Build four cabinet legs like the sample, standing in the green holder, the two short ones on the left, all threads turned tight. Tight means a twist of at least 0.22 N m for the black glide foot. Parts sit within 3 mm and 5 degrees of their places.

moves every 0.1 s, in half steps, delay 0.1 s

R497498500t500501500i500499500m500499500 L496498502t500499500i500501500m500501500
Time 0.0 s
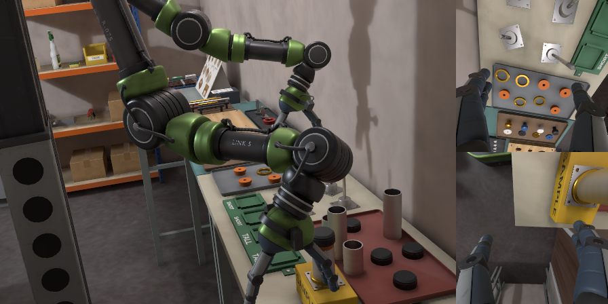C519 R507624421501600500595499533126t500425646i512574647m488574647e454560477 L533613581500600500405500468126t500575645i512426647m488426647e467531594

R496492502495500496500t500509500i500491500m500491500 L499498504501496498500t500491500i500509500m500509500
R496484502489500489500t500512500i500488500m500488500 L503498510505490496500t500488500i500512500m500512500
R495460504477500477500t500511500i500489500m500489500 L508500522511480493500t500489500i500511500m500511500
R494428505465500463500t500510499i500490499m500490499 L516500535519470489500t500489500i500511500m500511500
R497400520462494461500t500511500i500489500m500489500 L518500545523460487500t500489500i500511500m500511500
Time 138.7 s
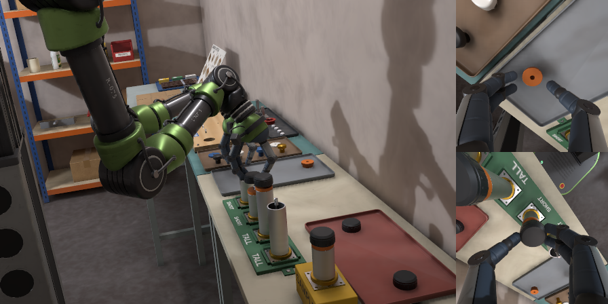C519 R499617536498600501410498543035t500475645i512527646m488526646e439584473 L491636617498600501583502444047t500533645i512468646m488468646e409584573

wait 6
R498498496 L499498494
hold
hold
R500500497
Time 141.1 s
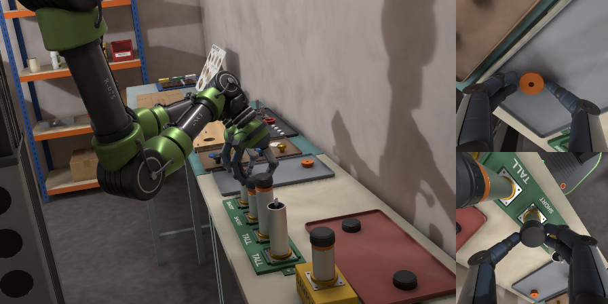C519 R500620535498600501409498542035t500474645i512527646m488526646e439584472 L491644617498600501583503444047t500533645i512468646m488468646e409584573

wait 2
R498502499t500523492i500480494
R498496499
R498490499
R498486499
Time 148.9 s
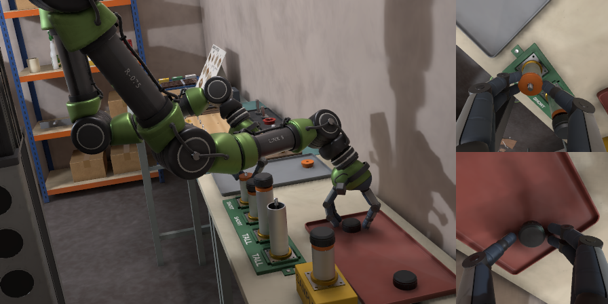C519 R553644512498600501410498543050t500466645i512533646m488533646e464577477 L495627560497600502583503444031t500523644i512476646m488475646e397586561

hold
Rt500508500i500492500m500493500 Lt500489497i500510497m500511497
Rt500502500i500498500m500499500 Lt500499500i500501500m500501500
Rt500510498i500492499m500492499 Lt500501500i500499500m500499500
Rt500505500i500496500m500496500 Lt500502500i500497500m500497500
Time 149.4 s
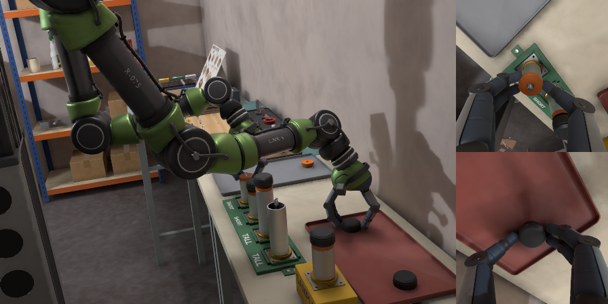C519 R553644512498600501410498543043t500470645i512530646m488529646e464577477 L495627560497600502583503444032t500524645i512476646m488475646e397586561

Rm500496501 Lt500503500i500496500m500496500
Rt500504500i500497500m500497500 L498500499t500505500i500494500m500495500
Rt500514495i500489497m500490497 Lt500506500
Rt500523491i500482494m500482494
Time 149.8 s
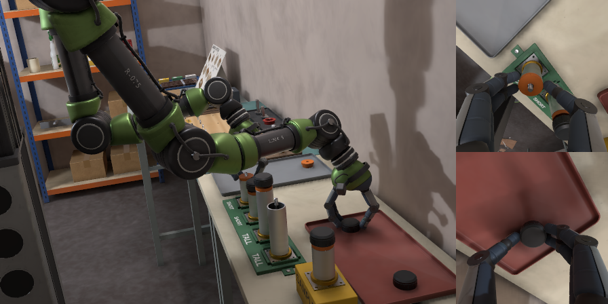C519 R554644512498600501410498543038t500472645i512528646m488528647e464577477 L495627560497600502583503444040t500528645i512472646m488470646e397586561

Rt500524490i500481494m500481494
Rt500524491i500480494m500480494 Lt500501500
R496490502500498500500 L498490499t500501501
R491474505500496500500t500523492 L498474499
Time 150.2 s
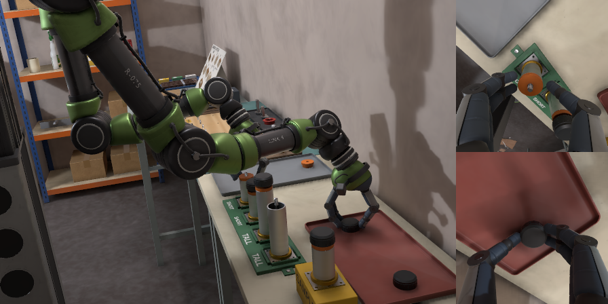C519 R554644512498600501410498543035t500475644i512527646m488527646e464577477 L495627560497600502583503444047t500532645i512469646m488468646e397586561

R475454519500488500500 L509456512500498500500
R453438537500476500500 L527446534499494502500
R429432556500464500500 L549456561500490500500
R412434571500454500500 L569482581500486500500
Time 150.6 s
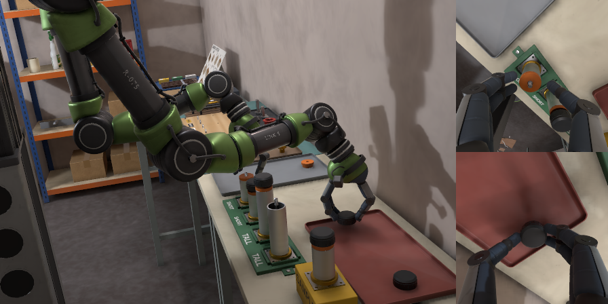C519 R551638515498600501407498538035t500475644i512527646m488527646e462578476 L497622561497600502583503445048t500533646i512468646m488468646e400586562

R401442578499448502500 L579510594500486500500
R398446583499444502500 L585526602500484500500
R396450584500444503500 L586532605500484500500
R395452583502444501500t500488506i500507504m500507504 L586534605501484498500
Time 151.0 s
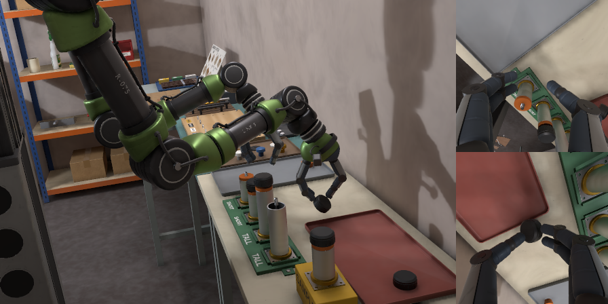C519 R536629526498600500401498512009t500489640i512515643m488516643e453581475 L508622575497600501587503451048t500533646i512468646m488468646e412585565

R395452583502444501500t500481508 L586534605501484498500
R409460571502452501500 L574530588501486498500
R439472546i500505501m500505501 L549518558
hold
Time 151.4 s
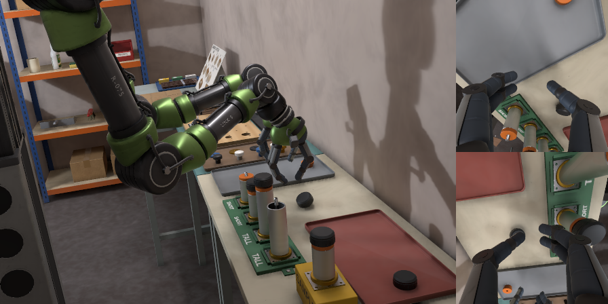C519 R520621539498600499402498482025t500479645i512520646m488521647e446583475 L522627592496600500591503459048t500533646i512468646m488468646e426580572

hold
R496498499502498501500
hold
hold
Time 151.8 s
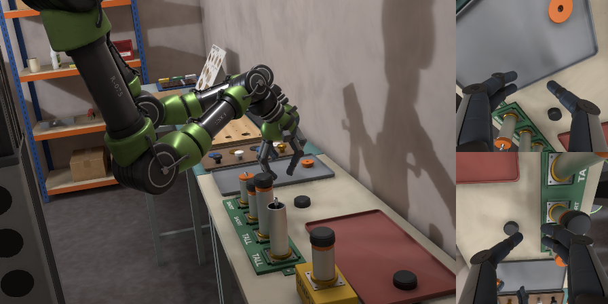C519 R517620542498600499403498476029t500477645i512522646m488522647e445583475 L525628595497600500592503461048t500533646i512468646m488468646e429579573

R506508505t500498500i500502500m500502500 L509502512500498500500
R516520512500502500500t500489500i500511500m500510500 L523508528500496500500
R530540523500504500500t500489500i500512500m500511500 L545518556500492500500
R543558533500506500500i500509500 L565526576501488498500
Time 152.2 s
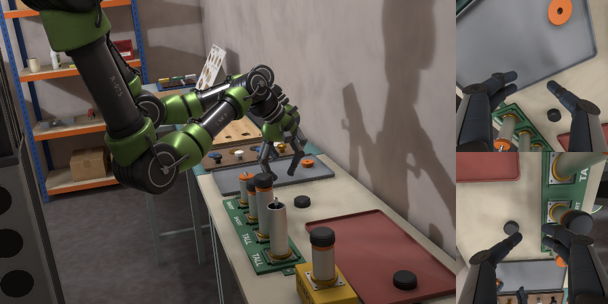C519 R517621543498600499403497475034t500473645i512525647m488525647e446583476 L526629597497600501592503462048t500533646i512468646m488468646e430578574

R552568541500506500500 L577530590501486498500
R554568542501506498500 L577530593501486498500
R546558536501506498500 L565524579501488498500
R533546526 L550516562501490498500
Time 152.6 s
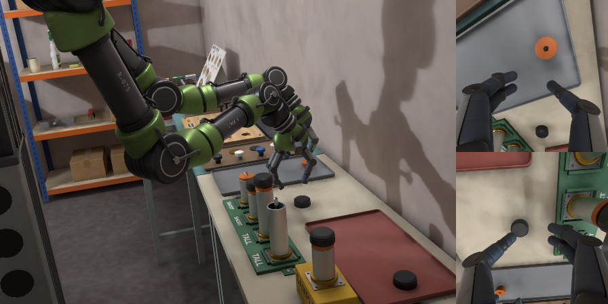C519 R525631549497600499402497479051t500465645i512533647m488533647e451580482 L537634610496600500595503468048t500533646i512468646m488468646e443570582

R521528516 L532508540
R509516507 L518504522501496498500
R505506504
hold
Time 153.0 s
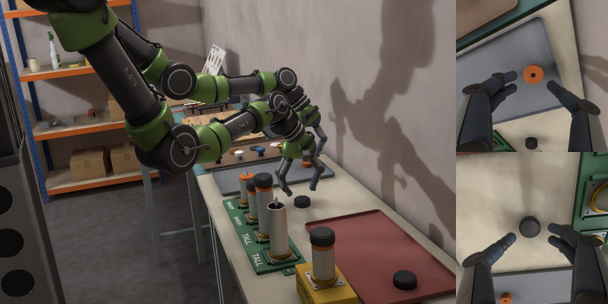C519 R530637553497600500402497480051t500465645i512534647m488534647e455577486 L544636618497600500596503472048t500533646i512468646m488468646e452562587

L500498500
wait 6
R498498496 L498496496
hold
hold
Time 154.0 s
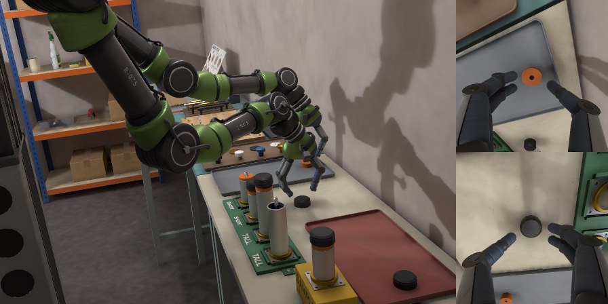C519 R530637553497600500402497480051t500465645i512534647m488534647e456577486 L545636619497600501596503472048t500533646i512468646m488468646e452561588

R500498497
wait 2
R500506497500502500500 L497506498501500498500
R501514496 L495514496
R501524496 L495524496
R500528497 L495526496
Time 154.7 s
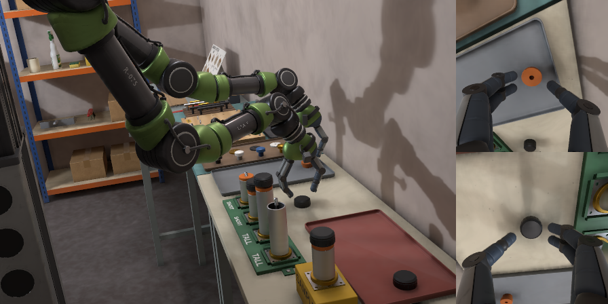C519 R530638553497600500402497481051t500465645i512534647m488534647e456577486 L545637619497600501596503472048t500533646i512468646m488468646e452562588

R500530497 L497528498
R498526499 L498524499
R500520497 L500520497
R498514499
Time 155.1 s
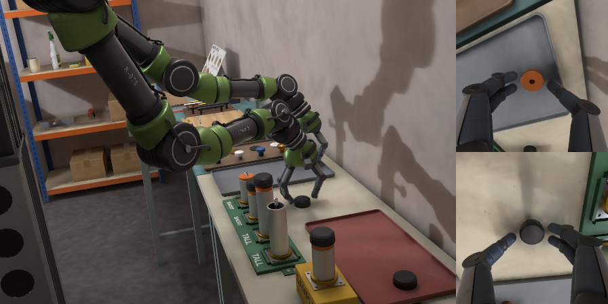C519 R530643553497600500402497481051t500465645i512534647m488534647e456577486 L545642619498600501596503472048t500533646i512468646m488468646e453560588

L498506496
L497500498
hold
hold
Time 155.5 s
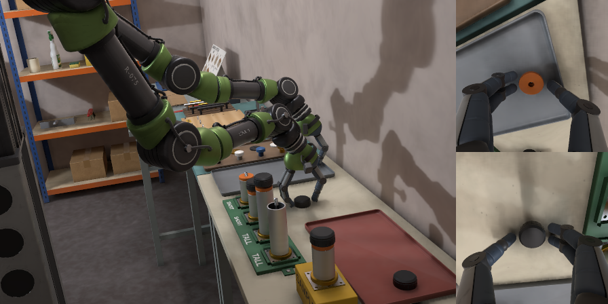C519 R530645553497600500402497481051t500465645i512534647m488534647e456577487 L545644618498600501596502472048t500533646i512468646m488468646e454559588

Rt500504500i500496500m500496500
Rt500511500i500489500m500489500
Rt500506499i500495499m500495499
Rt500502500i500498500m500498500
Rt500503500i500498500m500498500
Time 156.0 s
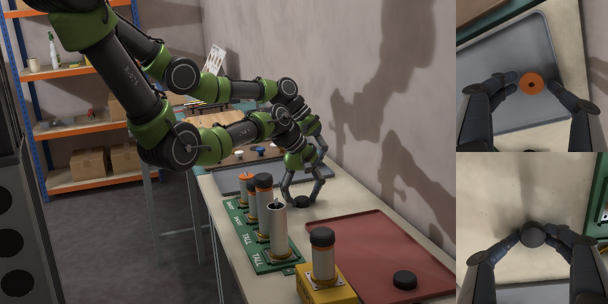C519 R530645553497600500402497481038t500472645i512527647m488527647e456577487 L545644619498600501596502472048t500533646i512468646m488468646e454560588

Rt500513497i500490498m500490498
Rt500522492i500482495m500482495
Rt500525490i500480494m500480494
R498496496t500523491
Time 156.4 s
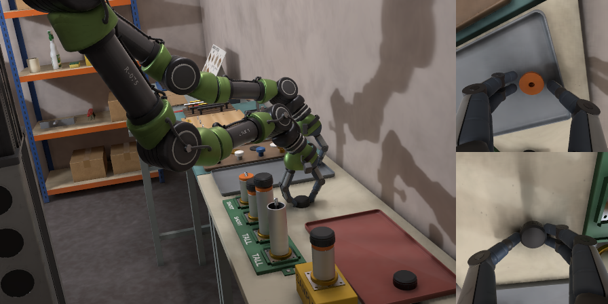C519 R530645553497600500402497481034t500475644i512526646m488526646e456577487 L545644619498600501596502472048t500533646i512468646m488468646e454560588

R497482498i500480494m500480494
R491464498500496500500
R474436505500490500500t500521492
R451416508500482500500
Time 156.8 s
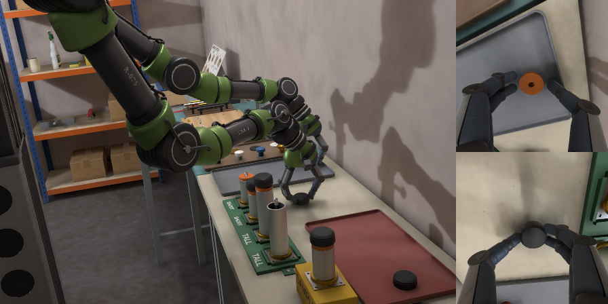C519 R530642553498600500402497480034t500475644i512526646m488526646e456577486 L545644619498600501596502472048t500533646i512468646m488468646e454560588

R426408513500474500500
R410408518500466500500
R396418520499460502500
R390426521499458502500
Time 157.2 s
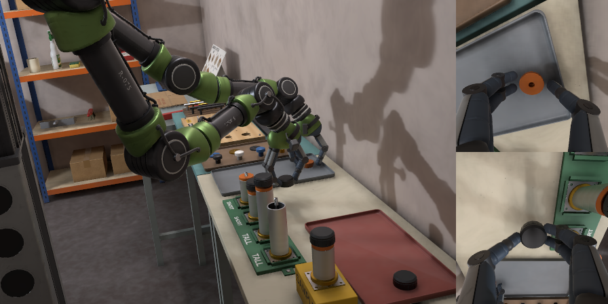C519 R519628555498600499406498467034t500475644i512526646m488526646e450580483 L545644619498600501596502472048t500533646i512468646m488468646e454560588

R390434521499458502500
R394442519499460502500
R409460516499466502500
R429478513500474500500
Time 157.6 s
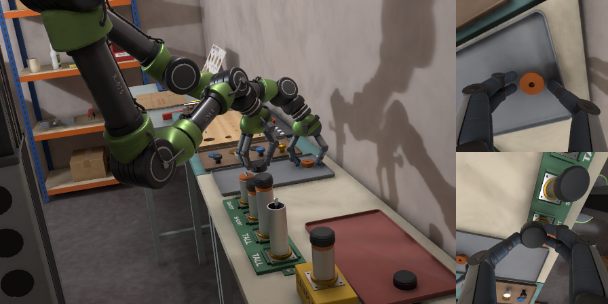C519 R502618559498600498416498446034t500475644i512526646m488526646e443582480 L545644619498600501596502472048t500533646i512468646m488468646e454559589

R454496507502482501500
R475504503
hold
hold
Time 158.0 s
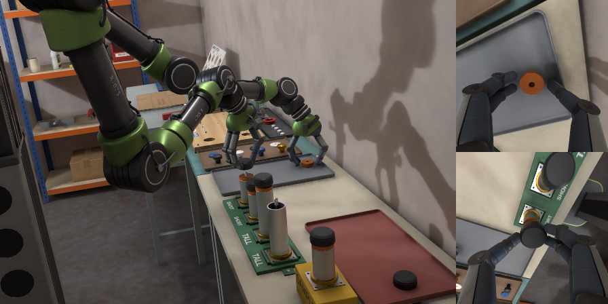C519 R495617560498600498421498438034t500475644i512526646m488526646e440583478 L545644619498600501596502472048t500533646i512468646m488468646e454559589

hold
hold
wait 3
R500508500
R502518501497502500500t500520493
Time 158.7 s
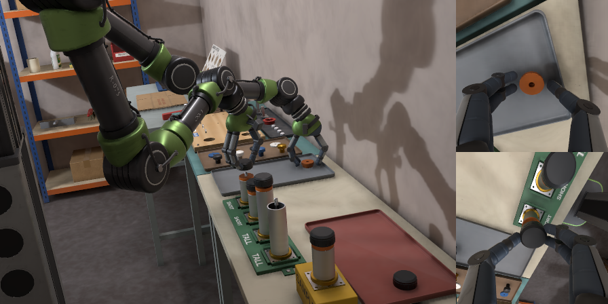C519 R495617560498600499421498438034t500475644i512526646m488526646e440583477 L545644619498600501596502472048t500533646i512468646m488468646e454559589

R502524501
R500524500
R500520497500500500500
R500516497
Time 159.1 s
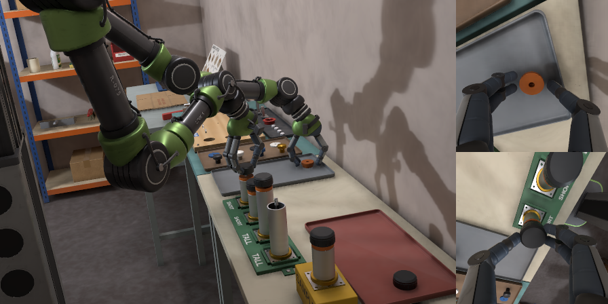C519 R495621560498600497421496439034t500475644i512526646m488526646e441583478 L545644619498600501596502472048t500533646i512468646m488468646e454559589

hold
hold
hold
Rm500481494
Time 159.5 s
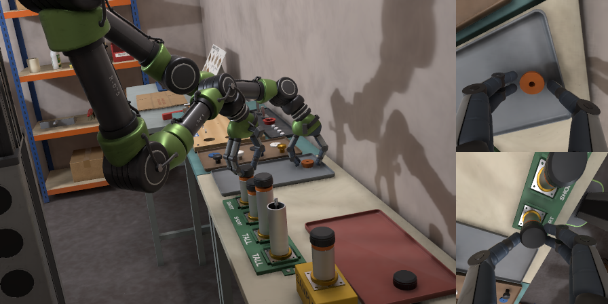C519 R495622560498600498421497439034t500475644i512526646m488526646e440583478 L544644618498600501596502472048t500533646i512468646m488468646e454559589

hold
hold
R498498499
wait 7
Rt500514496i500486496m500486496 Lt500495500i500504501m500505500
Rt500504499i500496499m500496499 Lt500491500i500508501m500508500
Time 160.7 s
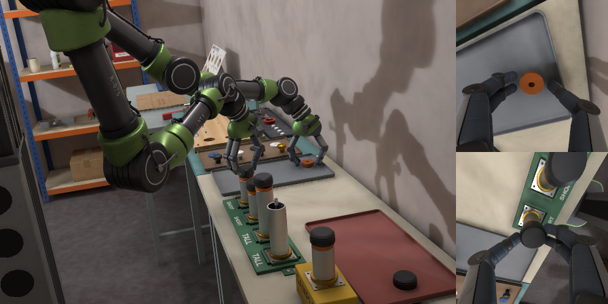C519 R495622560498600497421497439034t500475644i512526646m488526646e440583478 L545644619498600501596502472048t500533646i512468646m488468646e454559589

Rt500499500i500501500m500501500 Lt500492498i500505499m500505499
Rt500498500i500502500m500502500 Lt500497500i500503500m500503500
Rt500497500i500503500m500503500 Lt500498500i500505500m500504500
Rt500496500i500504500m500504500 Lt500501501i500500501
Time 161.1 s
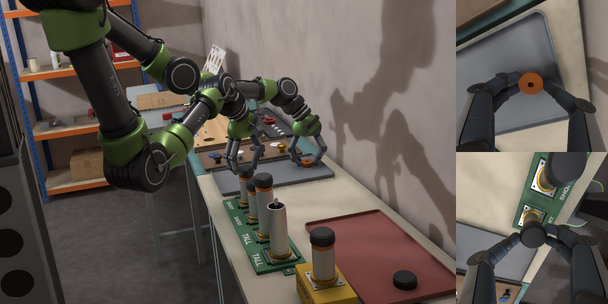C519 R495622560498600497421497439038t500473645i512528646m488528646e440583478 L545644618498600501596502472035t500526645i512474646m488474646e454559589

Rt500494500i500505500m500505500 Li500499500m500504500
Rt500495501 Lt500492498i500506498m500504499
Ri500502500 Lt500482494i500514496m500510497
Rm500501500 Lt500484495i500512497
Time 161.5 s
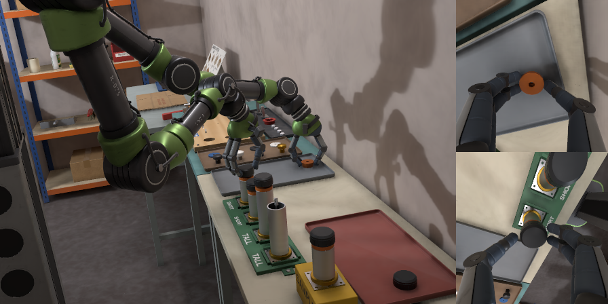C519 R495622561498600497421497439048t500468645i512533646m488533646e440583478 L545644619498600501596502472034t500526646i512475647m488476647e454559589

R498496496t500499500 L498496493t500485494i500513496m500511496
R498482496 L495490481t500485494m500512496
R501462493 L488482460500504500500i500514496
R508426483501504498500 L478470427500510500500t500484495m500513496
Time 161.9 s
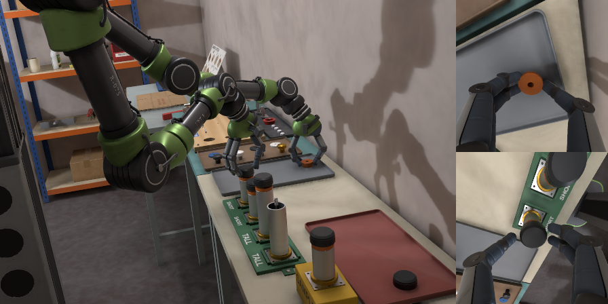C519 R495621560498600497421497439050t500466645i512533646m488533646e440583478 L545644618498600501596502472031t500523644i512476646m488476646e454560588

R519400469501508498500 L470458398500514500500t500483494i500516495m500514495
R535390446500514500500 L463450378500516500500m500515495
R549402421500518500500 L461444368500516500500t500480492i500518494m500517494
R561428398500524500500 L460444365500518500500t500478491i500520493m500519494
